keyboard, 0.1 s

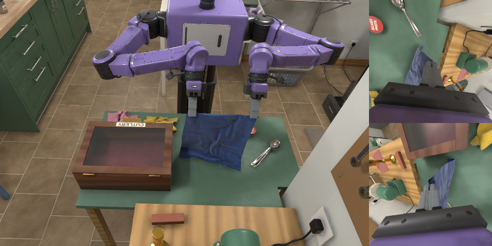R 55 677 678, 0 87 -49, 0 49 87, 2. L 284 677 678, 0 88 -48, -1 -48 -88, 2. Base. Camera 931, 3 73 68, 100 -4 0

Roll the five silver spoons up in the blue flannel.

R> a1 r11 s10 k2 L> r12 s11 k2
